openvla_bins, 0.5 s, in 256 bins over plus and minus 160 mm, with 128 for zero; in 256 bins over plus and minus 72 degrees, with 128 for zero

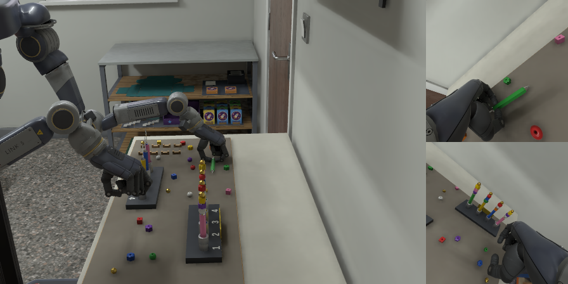R -195 129 1091, 3 92 39, 100 -3 0, 14, tips 17 26 106, 17 68 108, 7 44 74, -10 40 66, -21 39 59. L 3 71 1603, 3 92 39, -100 1 5, 2, tips 18 -34 106, 19 -57 107, 7 -44 70, -10 -40 62, -21 -39 56. Base. Camera 1462, -3 -92 -39

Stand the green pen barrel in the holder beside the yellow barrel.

128 128 128 128 128 128 38 128 128 128 128 128 128 128 128 128 128 128 128 128 128 128 113 102 97 141 137 124 0 127 127 127 128 129 128 128 128 125 128 127 125 127 128 126 128 128 128
